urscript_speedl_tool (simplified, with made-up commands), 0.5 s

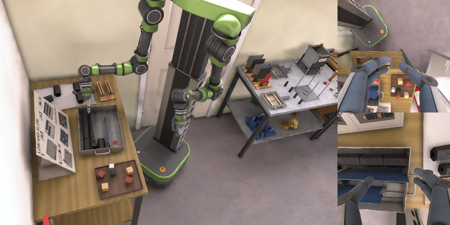R -319 1360 1151, -2 100 -8, -34 7 94, 86, tips 0 -52 145, 12 51 147, -12 51 147. L 238 1221 905, 0 100 0, 26 0 -96, 21, tips 0 20 146, 12 -18 146, -12 -19 147. Base. Camera 1484, 12 76 64, 99 -16 0

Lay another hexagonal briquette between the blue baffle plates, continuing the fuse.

right: speedl(in_tool([0.040, 0.246, 0.012, -0.27, -0.06, -0.09]), a=5)
right: rq_move(80)
right: set_thumb([0.000, 0.000, 0.000])
right: set_index([0.000, 0.000, 0.000])
right: set_middle([0.000, 0.000, 0.000])
left: speedl(in_tool([-0.001, 0.000, 0.000, 0.00, 0.00, 0.00]), a=5)
left: rq_move(213)
left: set_thumb([0.000, 0.000, 0.000])
left: set_index([0.000, 0.000, 0.000])
left: set_middle([0.000, 0.000, 0.000])
set_base([0.000, 0.000, 0.000])
